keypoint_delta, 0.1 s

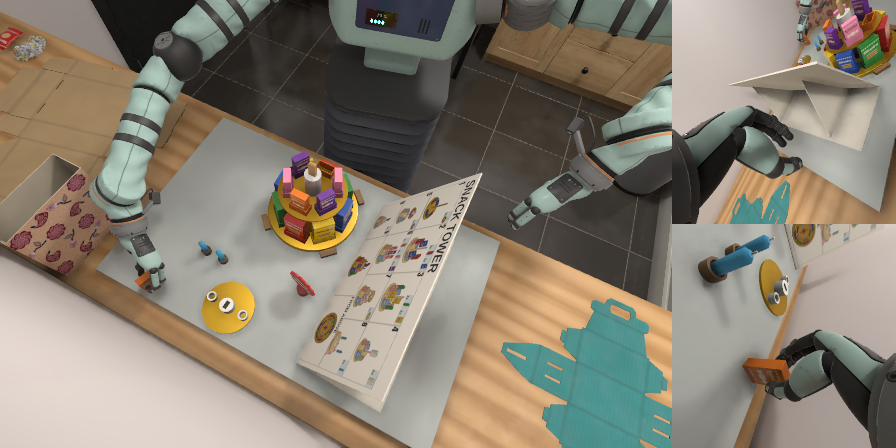R -361 764 231, -35 86 -36, 71 0 -71, 25, tips 12 20 105, 20 58 105, 6 58 105. L 367 585 303, 0 100 0, 84 0 55, 25, tips 12 -21 104, 20 -58 105, 5 -58 105. Base. Camera 825, 4 90 43, 100 -4 0

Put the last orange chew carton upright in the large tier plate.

R500500500505500495495500505t500506500i500496500m500495500 L500500500t500500500i500500500m500500500 B500500500
